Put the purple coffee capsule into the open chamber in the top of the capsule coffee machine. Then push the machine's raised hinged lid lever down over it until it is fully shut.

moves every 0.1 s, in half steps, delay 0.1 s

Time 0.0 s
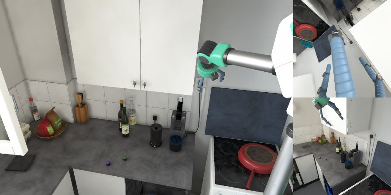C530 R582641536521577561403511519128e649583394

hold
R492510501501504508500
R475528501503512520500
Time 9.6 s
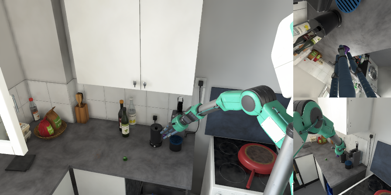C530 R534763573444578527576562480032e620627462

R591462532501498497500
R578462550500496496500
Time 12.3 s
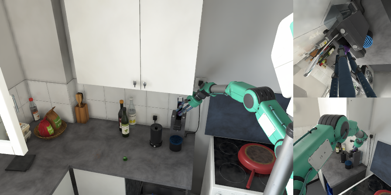C530 R562748621447580527580558486032e632641486

R495520508
R500520504
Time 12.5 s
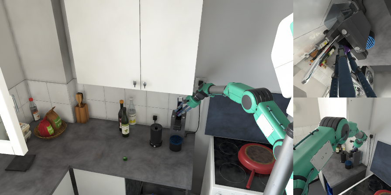C530 R560751623447580527580558486032e631644488

R501520502
R502518499
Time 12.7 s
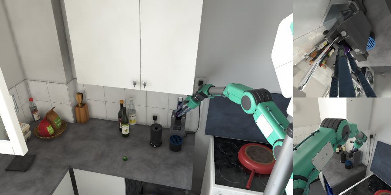C530 R560753623446580527580558486032e631645489

R502510499
hold
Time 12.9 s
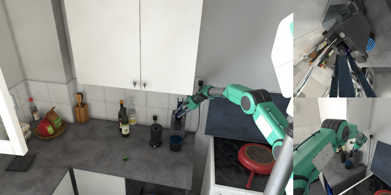C530 R561755623446580527580558486032e631646489

R500500500
hold
hold
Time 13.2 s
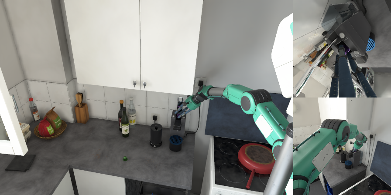C530 R561755623446580527580558486032e631646489

hold
R500500500500500500510
R500500500500500500507
hold
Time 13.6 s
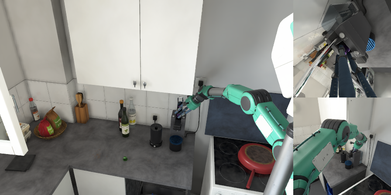C530 R561755623446580527580558486032e631646489

hold
hold
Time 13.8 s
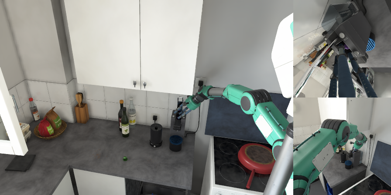C530 R561755623446580527580558486042e631646489

hold
hold
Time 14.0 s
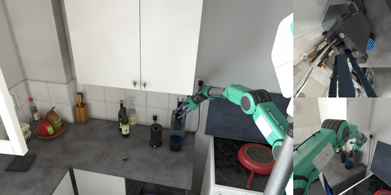C530 R561755623446580527580558486042e631646489

hold
hold
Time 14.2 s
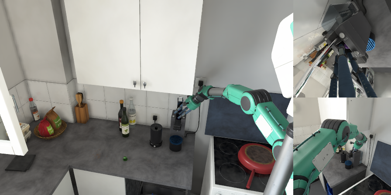C530 R561755623446580527580558486039e631646489

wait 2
R506486498501502502500
R511472496503504501492
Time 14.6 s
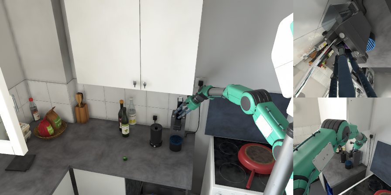C530 R561755623446580527580558486039e631646489

R525456499505506502500
R538448510506510504473
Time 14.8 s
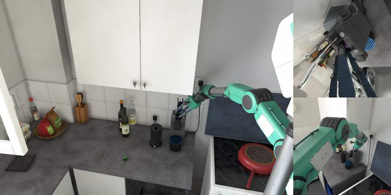C530 R563749623446579530579560485039e633642486

R552454525508514505500e527468486
R558462540511516507476
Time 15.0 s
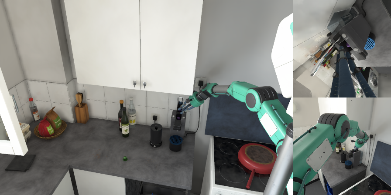C530 R569744625446576536577562483012e636638485

R554468555511518507500
R542474561511520507500
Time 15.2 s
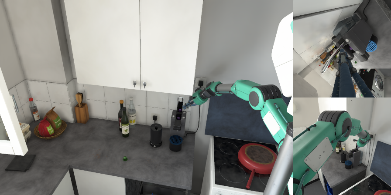C530 R574741630446574541575564481002e637637484

R514480565514520508500
R487486562514520508500
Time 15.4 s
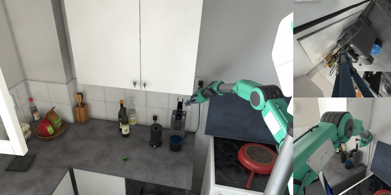C530 R577738638448570549570568478002e639639486

R465492545
R455496523505504502500
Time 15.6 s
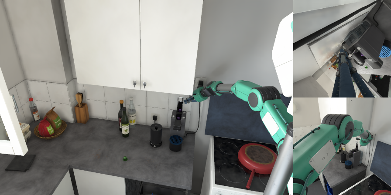C530 R574738644449568553568570477002e637642488

R462496508
R477498502
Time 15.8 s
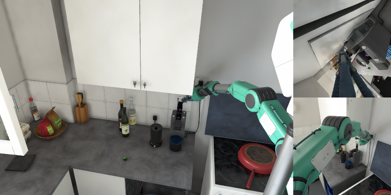C530 R569738645449567554568570477002e635643488

R490496502
R496498501500500500500
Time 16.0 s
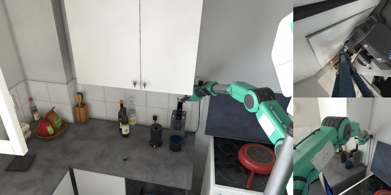C530 R568737645449567555567570477002e634643488

hold
hold
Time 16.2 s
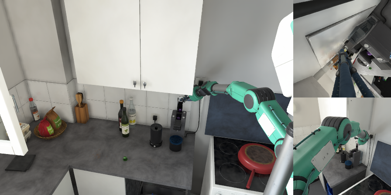C530 R568737645449567555568570477002e634643489

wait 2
R496498484
R492496467
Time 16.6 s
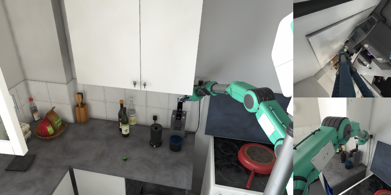C530 R568737645449567555567570477002e634642488

R486496450499500498500
R482500440
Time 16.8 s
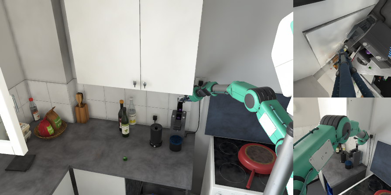C530 R567737642449566555567570477002e634641486

R479506437499500498500
R481512437
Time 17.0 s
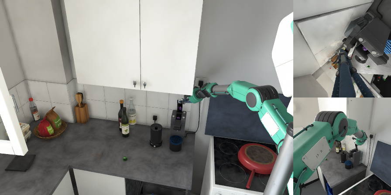C530 R566737636449567555568570477002e633637482

R481524443497500497500
R482532447494500496500
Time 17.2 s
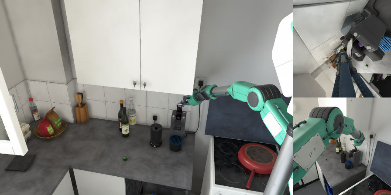C530 R564738629450567555568570477002e632633477

R485536454494500496500
R490538461492500495500
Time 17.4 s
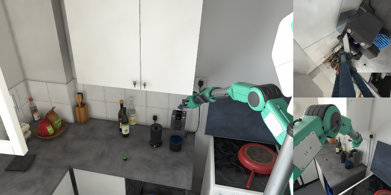C530 R562742623451568554569568476002e631631475

R492538473492498495500
R493534481494498496500
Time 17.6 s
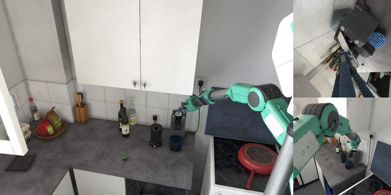C530 R561746619453570553570567474002e630631474

R497528486497500497500
R498522490497500497500
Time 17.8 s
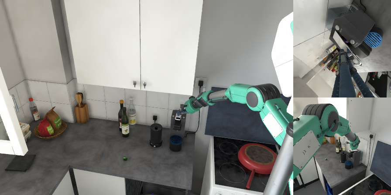C530 R560750616453573551572564473002e629632475

R500516494497500497500
R501510497
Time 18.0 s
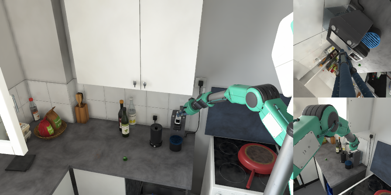C530 R559752615454574550572564473002e628632475

hold
hold
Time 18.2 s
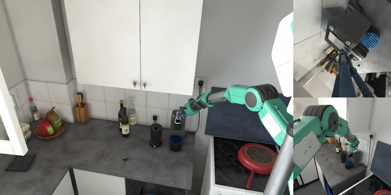C530 R560754615455574549573563472002e628632475

hold
R504488494
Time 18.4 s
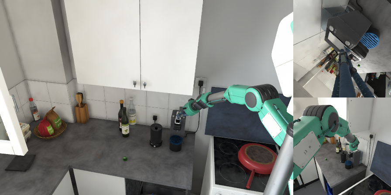C530 R560754615455574549573563472002e628632475

R510472488500500500511
R521456477
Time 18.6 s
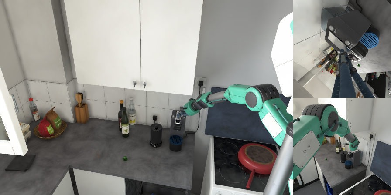C530 R560752614455574549573563472002e628632475

R531450467500500500540
R542456452499500498540
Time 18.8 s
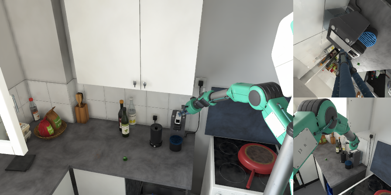C530 R563747612455574550572563472004e630628472

R551460443499500498540
R554464437498500501540
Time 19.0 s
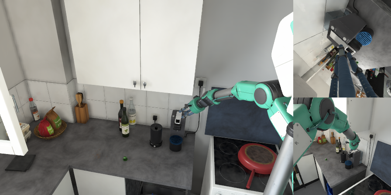C530 R569741604455574550573563472042e635620463

R554464439498500501540
R556464439497500499540
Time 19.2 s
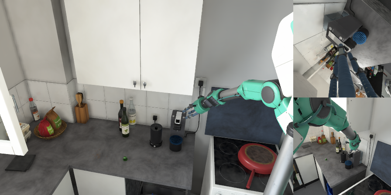C530 R576737598455574550572563472042e639615456

R552464440497498499540
R541474455497500499540
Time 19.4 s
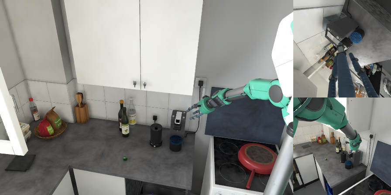C530 R580734593455574550572563472063e641612453

R526484473499500498540
R510496488497500499540
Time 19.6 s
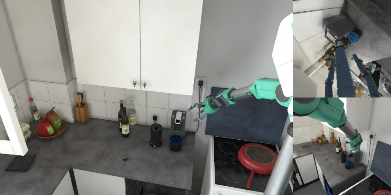C530 R584731588455574550572563472082e643609448

R503500497497500499540
R500500500500500500540
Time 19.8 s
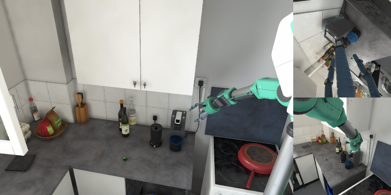C530 R585731588455574550573563472102e644608446

R497502499500498500526
hold
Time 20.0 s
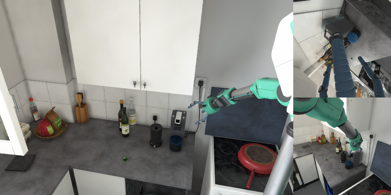C530 R585731588455574550573563472122e644608446

hold
R500500500
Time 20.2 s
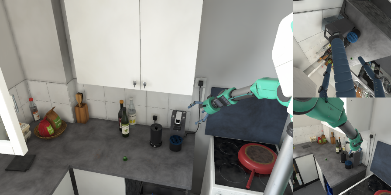C530 R585731588455574549573563472127e644608446

hold
hold
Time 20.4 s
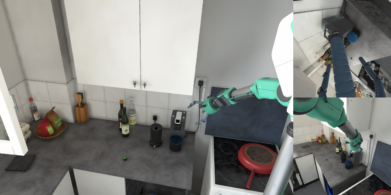C530 R585731588455574549573563472128e644608446

hold
hold
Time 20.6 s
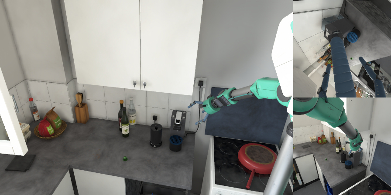C530 R585731588455574549573563472128e644608446

hold
hold
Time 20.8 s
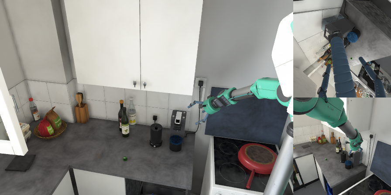C530 R585731588455574549573563472128e644608446

hold
hold
